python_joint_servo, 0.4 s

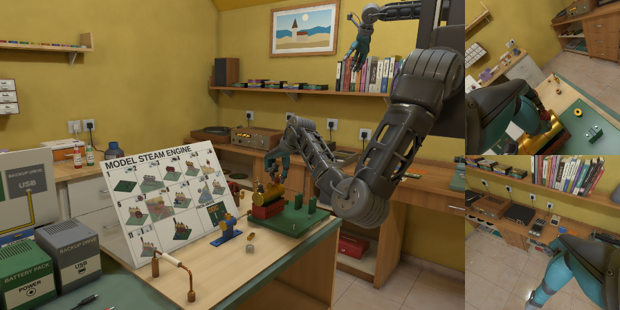R joints 2 135 11 104 -66 78 -61, 492 -417 559, 36 33 -87, 4 -94 -34, 96, tips 15 -12 123, 21 106 124, 4 106 125, -13 107 122. L joints 9 26 -26 120 14 -82 26, 486 156 145, -1 0 -100, -99 17 1, 13, tips 17 -28 125, 15 -66 125, 7 -44 70, -11 -42 62. Torso joints 595. Base. Camera -122 1103 503, 64 -73 -24, -75 -66 1
right.servo_j([0.027, 2.362, 0.199, 1.824, -1.153, 1.353, -1.061])
right.gripper.move(0.096)
right.move_thumb(0.015, -0.012, 0.123)
right.move_index(0.021, 0.106, 0.124)
right.move_middle(0.004, 0.106, 0.125)
right.move_ring(-0.013, 0.107, 0.122)
left.servo_j([0.165, 0.453, -0.450, 2.102, 0.240, -1.425, 0.449])
left.gripper.move(0.013)
left.move_thumb(0.017, -0.028, 0.125)
left.move_index(0.015, -0.066, 0.125)
left.move_middle(0.007, -0.044, 0.070)
left.move_ring(-0.011, -0.042, 0.062)
torso.move(0.595)
base.move(0.000, 0.000, 0.000)

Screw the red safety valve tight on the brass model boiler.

left.gripper.move(0.000)
left.move_thumb(0.014, -0.043, 0.121)
left.move_index(0.018, -0.050, 0.121)
left.move_ring(-0.011, -0.042, 0.061)
